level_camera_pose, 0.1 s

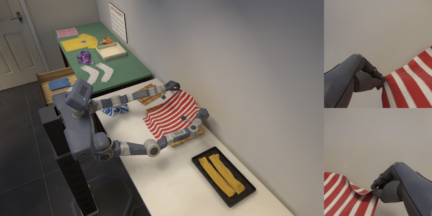R 297 1154 1272, 18 54 82, 56 -74 37, 0, tips 14 41 125, 23 49 125, 4 48 126, -13 47 122, -28 49 110. L 142 1149 1539, 68 64 35, -57 77 -29, 0, tips 14 -43 125, 23 -47 124, 3 -55 127, -13 -47 122, -27 -48 109. Base. Camera 2159, 0 66 75, 100 0 0
R574788568518554582556426537000t500500500i500500500m500500500r500500500l500500500 L535787635568564535443577471000t500500500i500500500m500500500r500500500l500500500 B500500500

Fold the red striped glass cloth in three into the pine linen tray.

R574788568518554582556425536000t502519493i496490496m501494497r500501500 Lt503479492i497509497m501510495
